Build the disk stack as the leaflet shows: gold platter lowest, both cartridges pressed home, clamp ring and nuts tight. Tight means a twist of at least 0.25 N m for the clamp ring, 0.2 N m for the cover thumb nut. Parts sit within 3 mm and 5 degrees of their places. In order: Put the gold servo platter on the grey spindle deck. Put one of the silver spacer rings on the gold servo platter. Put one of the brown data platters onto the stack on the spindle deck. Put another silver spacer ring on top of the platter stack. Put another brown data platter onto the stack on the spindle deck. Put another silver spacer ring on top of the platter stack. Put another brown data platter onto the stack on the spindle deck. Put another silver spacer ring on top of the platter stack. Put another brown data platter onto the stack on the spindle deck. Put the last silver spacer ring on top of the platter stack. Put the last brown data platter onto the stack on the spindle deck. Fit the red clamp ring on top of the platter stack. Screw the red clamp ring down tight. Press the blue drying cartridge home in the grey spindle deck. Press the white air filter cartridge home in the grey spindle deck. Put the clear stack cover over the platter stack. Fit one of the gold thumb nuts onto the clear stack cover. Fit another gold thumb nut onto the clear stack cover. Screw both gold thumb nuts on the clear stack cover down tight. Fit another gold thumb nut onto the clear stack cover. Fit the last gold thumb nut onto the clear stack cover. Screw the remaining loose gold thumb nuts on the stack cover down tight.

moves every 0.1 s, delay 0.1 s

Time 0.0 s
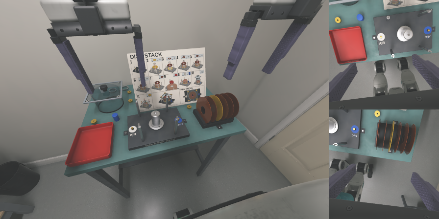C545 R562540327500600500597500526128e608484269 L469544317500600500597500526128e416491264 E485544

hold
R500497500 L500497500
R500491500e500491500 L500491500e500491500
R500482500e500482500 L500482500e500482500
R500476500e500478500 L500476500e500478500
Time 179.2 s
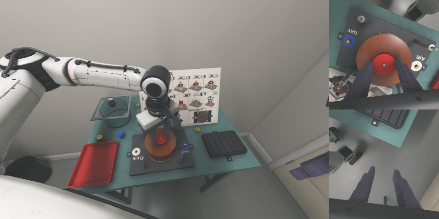C545 R597588275500600501592500538042e635546214 L497603309500600501417501444050e422533315 E515545

L500500500500520500500
L500500500500518500500
L500500500500515500500
L500500500500510500500
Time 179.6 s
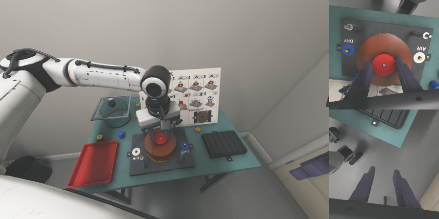C545 R597588275500600501592500538042e635546214 L497603309501600500406501465050e421534315 E515545

hold
hold
L500500500500502500512
hold
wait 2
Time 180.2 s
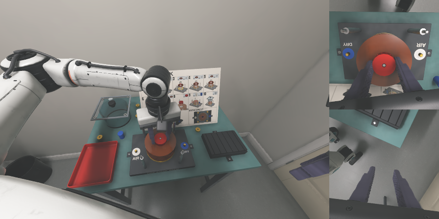C545 R597588275500600501592500538042e635546214 L497603309501600500404501472050e421534315 E515545

hold
hold
hold
hold
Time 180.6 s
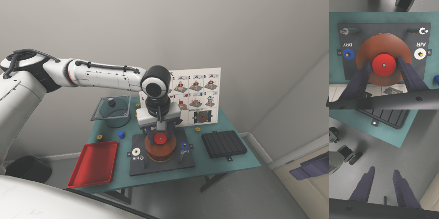C545 R597588275500600501592500538042e635546214 L497603309501600500404501473062e421534315 E515545

L500499500
L500493500
L498485501500500500483e498488498
L491476503500501500500e492485496
L482470506500503501500
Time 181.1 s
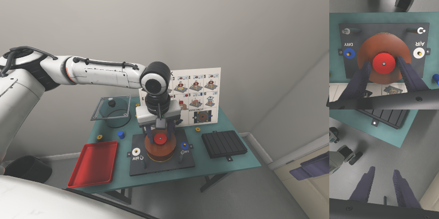C545 R597587275500600501592500538042e635545215 L496598309500600501404501473062e420529315 E515545

L467476511500506501500
L454486515499508500500
L450493517499508500500
L453497516500508501500
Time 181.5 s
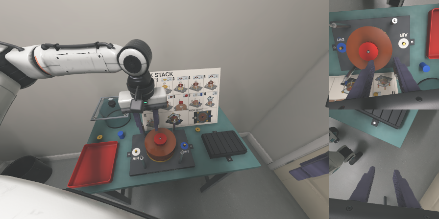C545 R597588275500600501592500538042e635546214 L480590314501600500402501483045e403529307 E515545

L466499512500506501500
L477500508500504500500
L478502507500504500500e484501487
L475505508500504501500e481501485
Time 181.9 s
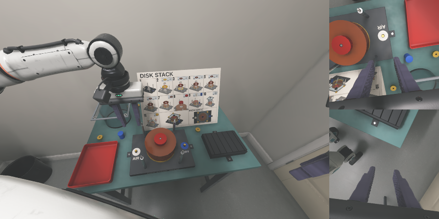C545 R597588275500600501592500538042e635546214 L467589319501600500400501490045e394531302 E515545

L471509510500504501500
L469512511500505500500
L474512509500504500500
L481512506500503500500
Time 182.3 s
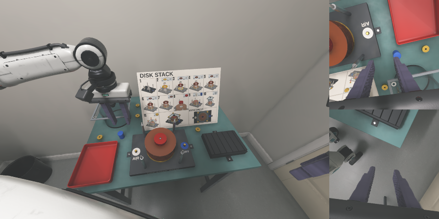C545 R597588275500600501592500538042e635545214 L453593323501600500400501498045e384534293 E515545

L483519506501503501500
L483529506501503501500
L488539504500502500500
L495542502
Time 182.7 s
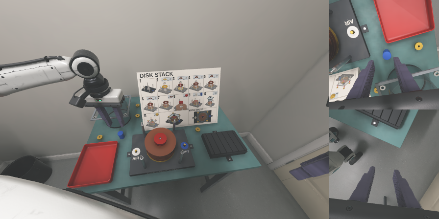C545 R597588275500600501592500538042e635546214 L446604326500600500400500502045e380538289 E515545

L499533500
L501520500
L500509500
L500503500
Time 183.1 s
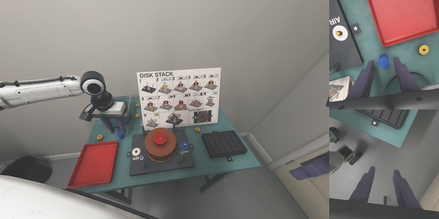C545 R597588275500600501592500538042e635546214 L446616326500600500400500503045e381541289 E515545

hold
hold
L500503500
L500507501
L501512501500501500500e501500502
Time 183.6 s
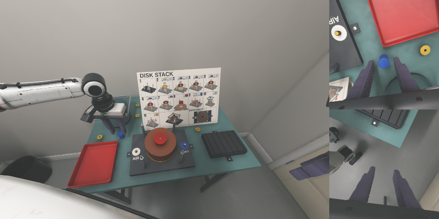C545 R597588275500600501592500538042e635546215 L446617326500600500400500503045e381541289 E515545

L501515502
L500513502500501500500
L500510501500501500460
L501505500500501500460
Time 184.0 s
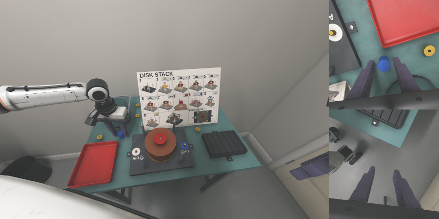C545 R597588275500600501592500538042e635545215 L446623327500600500400500504045e382542290 E515545

L501501500500500500460
L500500500
hold
L500500500500500500473
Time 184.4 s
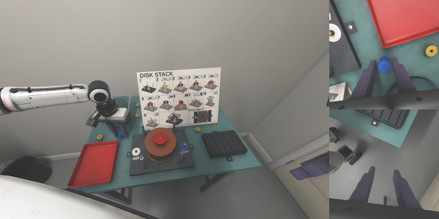C545 R597588275500600501592500538042e635545215 L446624327500600500400500504027e382542290 E515545

hold
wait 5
L500499500
L500493500
L500485500
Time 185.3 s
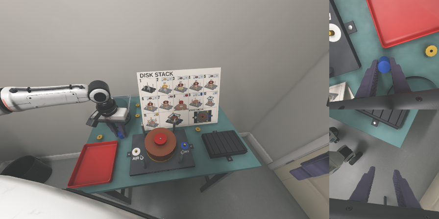C545 R597588275500600501592500538042e635545215 L446622327500600500400500504026e382542290 E515545

L503471499500501500500
L508458498500502500500
L519451496500505500500
L530450495500508501500e518483520
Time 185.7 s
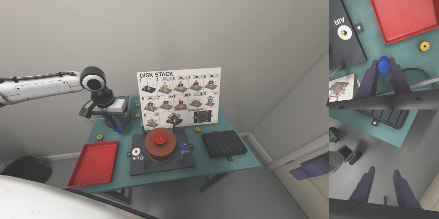C545 R597588275500600501592500538042e635545215 L450606326501600501400500508026e383538292 E515545

L537452494499509501500e525478525
L540456493499510500500e530481526
L541465492500510500500e531484524
L539475492500510500500
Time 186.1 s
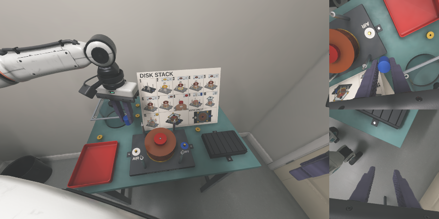C545 R597588275500600500592500538042e635546214 L467587323499600501403499523026e395530303 E515545

L531487494499508500500
L523495496499506499500
L523501496500506499500
L530503495501508499500
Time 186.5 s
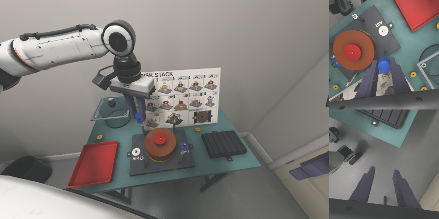C545 R597588275500600501592500538042e635546214 L477584321500600500405500532026e404527308 E515545

L543507493500511500500e538497516
L553510490500513500500e548497517
L557512489500514500500
L557513489500514499500
